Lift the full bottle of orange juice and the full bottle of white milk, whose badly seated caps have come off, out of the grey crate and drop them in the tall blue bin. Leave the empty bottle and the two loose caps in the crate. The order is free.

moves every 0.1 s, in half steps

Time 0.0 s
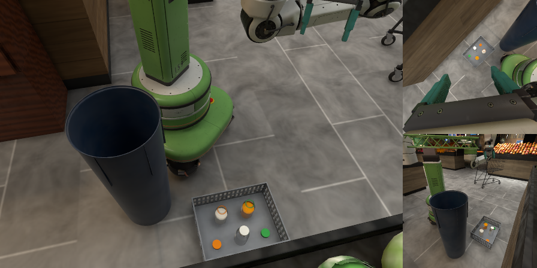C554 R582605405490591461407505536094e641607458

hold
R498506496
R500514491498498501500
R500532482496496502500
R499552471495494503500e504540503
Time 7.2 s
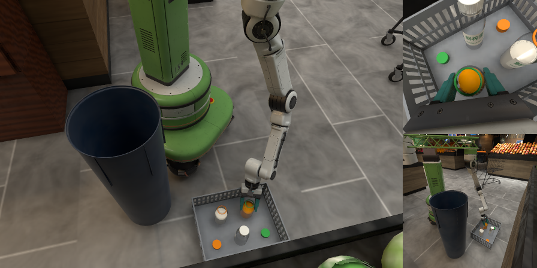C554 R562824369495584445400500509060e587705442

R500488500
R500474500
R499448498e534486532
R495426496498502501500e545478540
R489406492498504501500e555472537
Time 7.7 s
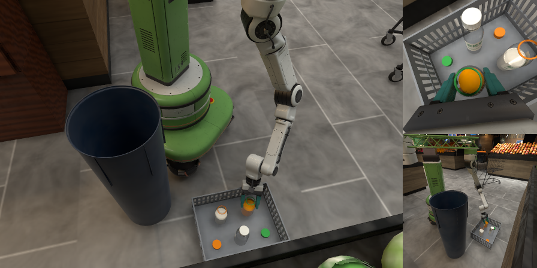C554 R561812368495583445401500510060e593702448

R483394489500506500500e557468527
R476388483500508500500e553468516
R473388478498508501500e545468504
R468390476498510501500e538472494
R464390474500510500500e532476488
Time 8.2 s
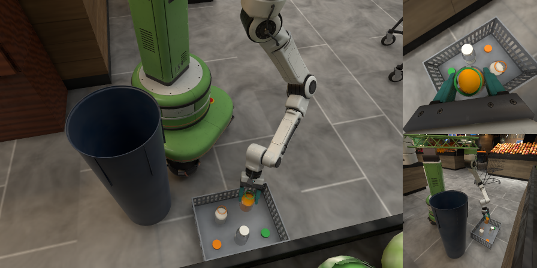C554 R555784364491583446402500517060e606694452

R459392474500512500500e527480479
R457394473500512500500e531472459
R455396474498512501500e532468445
R453396475498512501500e524472445
R451398478500514500500e512482453
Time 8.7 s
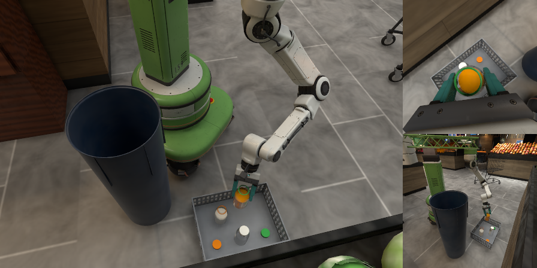C554 R543757357485583447404500528060e614687442

R451396478500514500500e502488456
R450396481498512501500e498492456
R451396483498510501500e493494452
R451396487500510500500e489496447
R452394489500510500500e484496443
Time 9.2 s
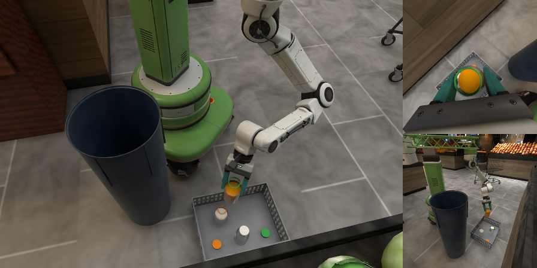C554 R531730353480584449407500538060e613685429

R451394492498510501500e481494438
R450394494498510501500e477492433
R452394498500510500500e471488427
R451394501500508500500
R451396501498508501500
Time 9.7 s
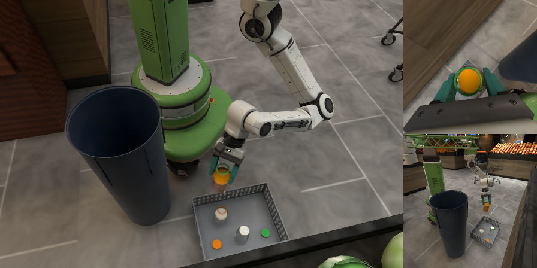C554 R518703352475584451411500546060e607682411

R450396503498508501500
R449396506498506501500e468434393
R447396507500506500500e465414388
R447396507500506500500e464394390
R446398510500506500500e460382399
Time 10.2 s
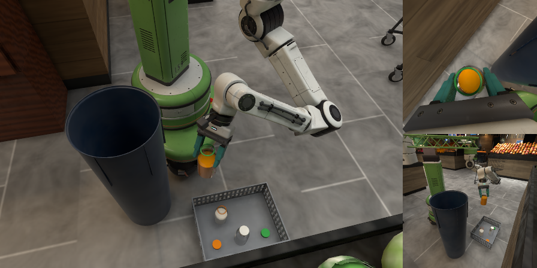C554 R505676353472584453414500551060e598664383

R445398510498506501500e456374410
R441398512498506501500e449368423
R438402516500506500500e447362435
R437404517500506500500e439370451
R432408517498506501500e431398461
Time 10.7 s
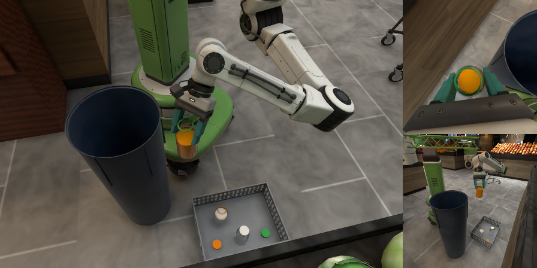C554 R489651357470584454417500555060e584630364

R427412520
R419422521500504500500e417398479
R411430523500504500500e414406486
R403450525500504500500e399434491
R395474527
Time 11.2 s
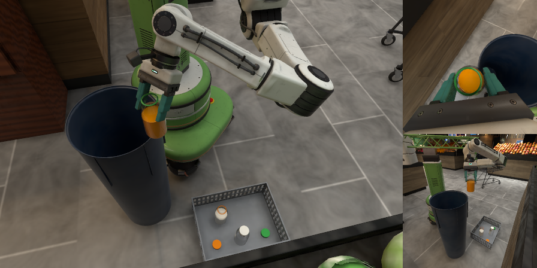C554 R466634362469584455418500558060e561608358

R394506525498502501500
R399534523
R410560517
R420578514
R432592512
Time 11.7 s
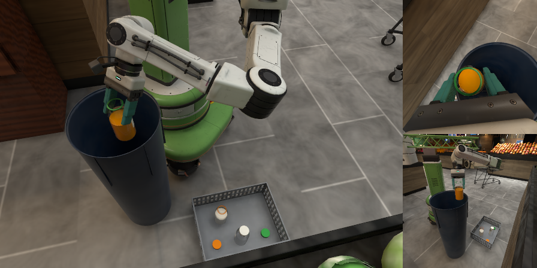C554 R442647367468583455419501558060e536610358

R442596510
R452598507501498502500
R462594504
R472582503500500500500
R480564501
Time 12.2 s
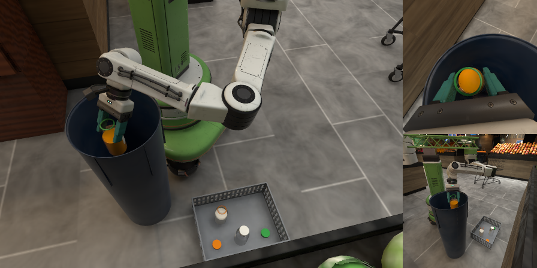C554 R431670368468583455418500558060e525624360

R487544500
R492528502
hold
R500502500
hold
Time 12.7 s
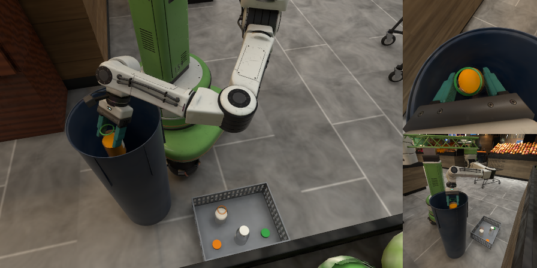C554 R430675368468583455418500558060e524628361

hold
hold
R500500500500500500534
hold
hold
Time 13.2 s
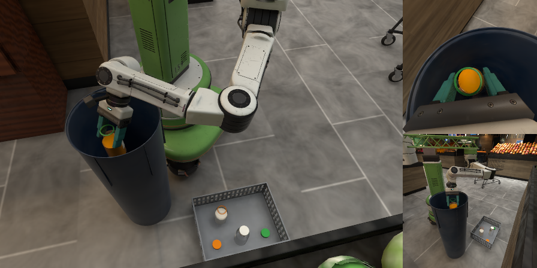C554 R429675368468583455418500558062e524628361

hold
hold
hold
hold
hold
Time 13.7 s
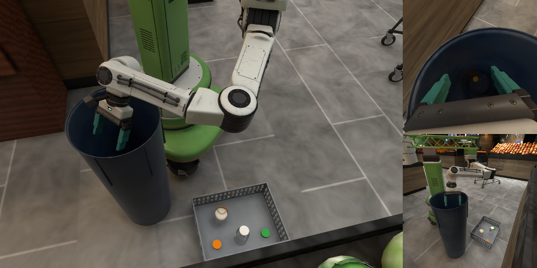C554 R430675368468583455418500558094e524628361

hold
hold
R506490504500498500500e500490500
R514478509e504482498
R525460514498496501500e512474494
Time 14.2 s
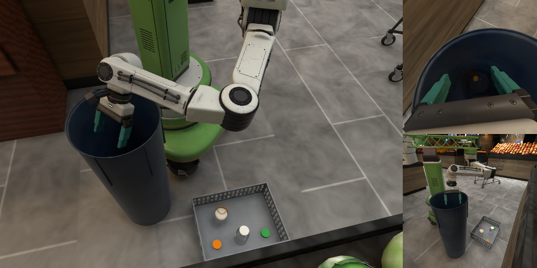C554 R431672369469583455418500557094e524626360

R539444518498494501500e520466490
R557428523498494501500
R573424519498492501500
R588430513498490501500
R598444508498488501500e570438491
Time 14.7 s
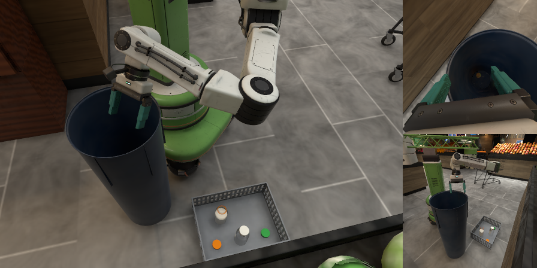C554 R449655374470582451414500551094e534616358

R609466498498488501500e585442495
R613486489497488499500e598468494
R613510480499488498500e602504497
R607528476500488500500e605520502
R601548473500488500500e611530506
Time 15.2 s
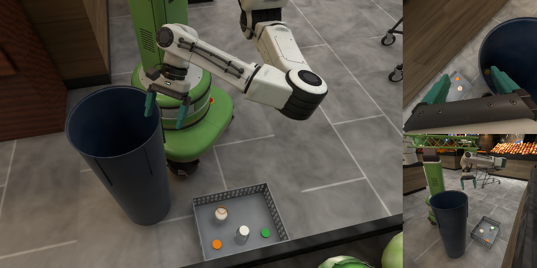C554 R477656371475581447409500542094e559611358

R594562472500490500500
R586574474500490500500
R578582476500492500500
R569590476499492498500
R561594478499492498500
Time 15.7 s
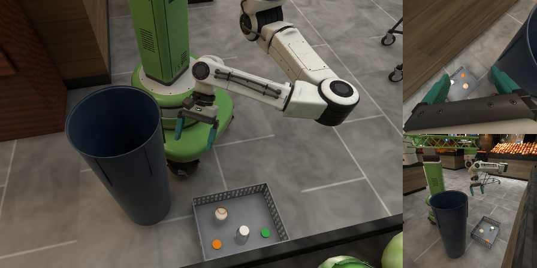C554 R498677364480581445406500535094e584623363

R553600484502494499500
R545604488502494499500
R537606490
R532608492500496500500
R529610494500496500500
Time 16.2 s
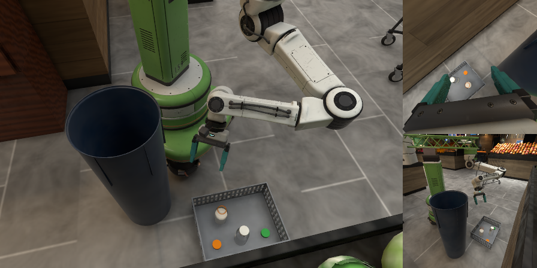C554 R508704362482581444405500530094e597638372

R526610498502496499500e525570535
R522610500502496499500e519572537
R521612501
R516612501500498500500
R516614501502498499500
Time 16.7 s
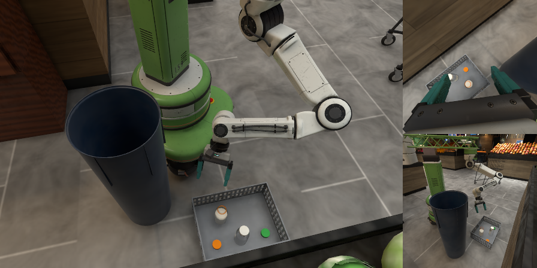C554 R513734361484582444404500528094e600655380

R517612502502498499500
R517612502
R518612504503498501500
R519612502
R521610501502498499500
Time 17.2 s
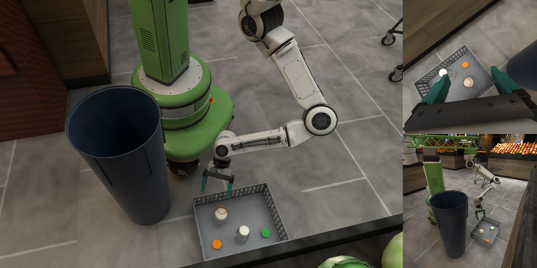C554 R518763362485582445404500526094e598668386

R523610502
R526610502500498500500
R530608501
R529596499502498499500
R526578498
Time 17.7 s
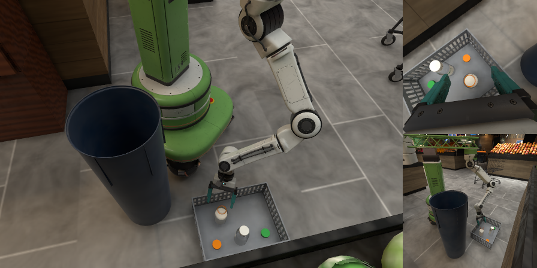C554 R525790362487583446403500525094e592680394

R520554499
R515532499
R509514500
hold
R500500500
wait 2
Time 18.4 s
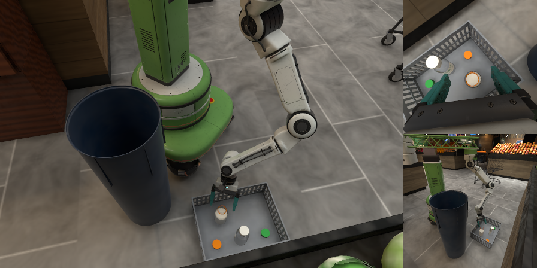C554 R527797362487583446403500525094e590684396

R499510498
R499524498
R497548499
R497566499501500502500
R497578499
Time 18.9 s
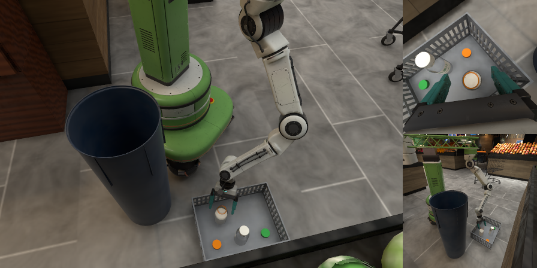C554 R527808361486583446403500525094e585689398

R499580498500500500491
R498572501
R501558502500500500481
R501538502
R501522502
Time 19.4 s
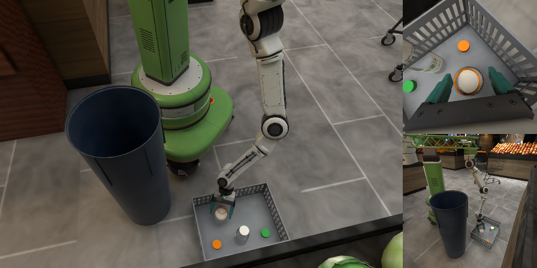C554 R527823361486583446403500525078e572698405

R500510500
R500504500
hold
R500498500502500499479
hold
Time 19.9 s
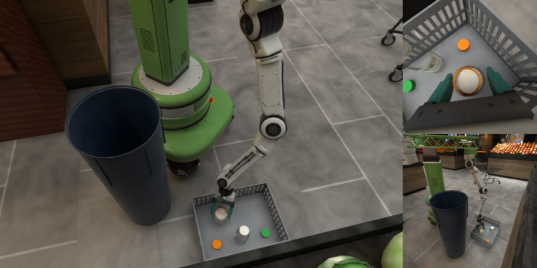C554 R527824361486583447403500525075e570699405

hold
hold
hold
hold
hold
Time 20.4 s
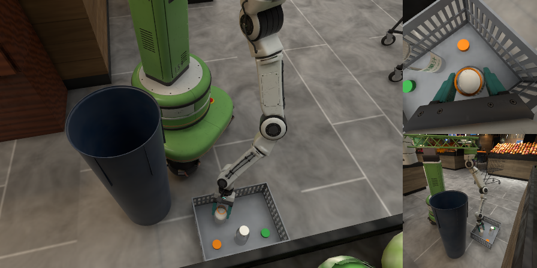C554 R527824361486583447403500525061e570699405

hold
hold
R500500500500500500490
hold
hold
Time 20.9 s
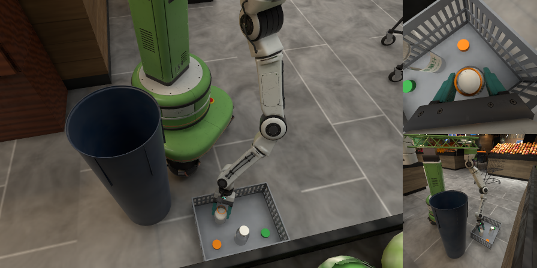C554 R527824361486583447403500525061e570699405

hold
hold
hold
hold
R500488500
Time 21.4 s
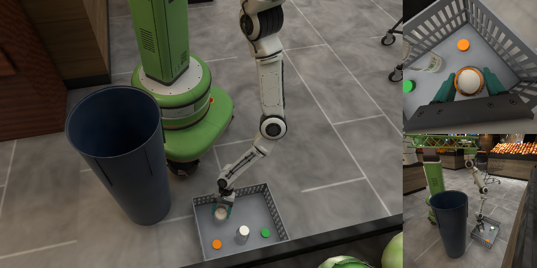C554 R527824361486584447403500525061e570699405

R500474500
R499448498
R495424498498502501500
R490402498
R486390498500502500500e565444464
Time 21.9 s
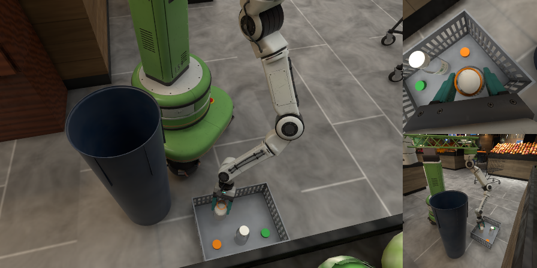C554 R525806361486583446403500526061e582691399

R480384497500504500500
R477384494500504500500
R472384494500504500500
R469386496500506500500
R464386496498506501500
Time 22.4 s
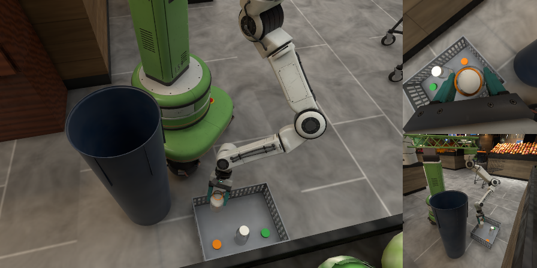C554 R519776360484584448404500530061e593675389

R462388497498506501500
R462388497500506500500
R464388496500506500500
R462386497500506500500
R463388499498506501500
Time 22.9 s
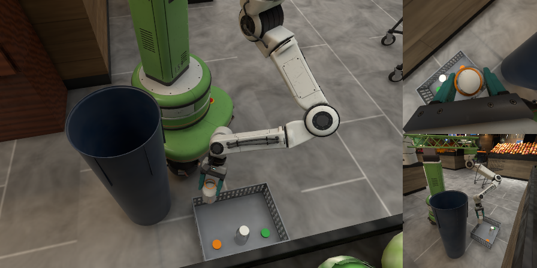C554 R510747360481584448406500535061e594661379

R464388500498508501500
R467388501500508500500
R470386502500506500500
R470386502500506500500
R472386503498506501500
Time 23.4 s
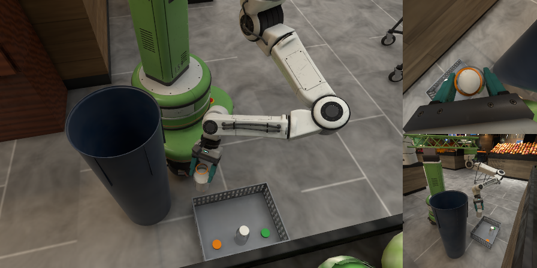C554 R502718360478584450409500540061e592645371

R473384505498506501500
R472384507500506500500
R472386507500506500500
R472386507500508500500
R474386507498508501500
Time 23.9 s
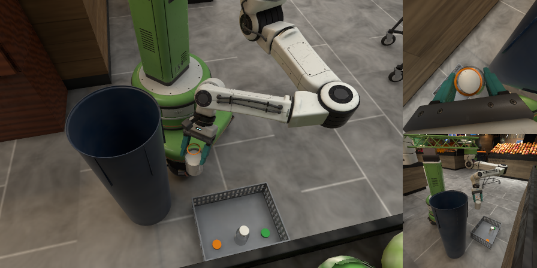C554 R495688362475584451411500546061e588628365

R472386507498506501500
R471386510500506500500
R469386514501508502500
R467388515500508500500
R464390514498508501500
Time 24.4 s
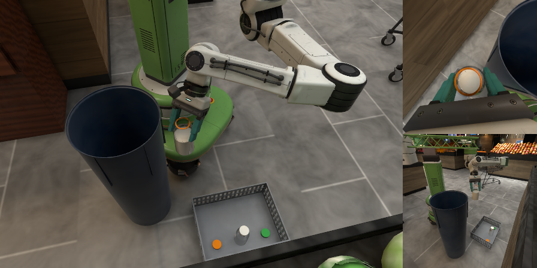C554 R487659365472584453414500552061e582610363

R457390517498508501500
R451396523500508500500
R440404528500510500500
R425422534501512502500
R412444539498514501500
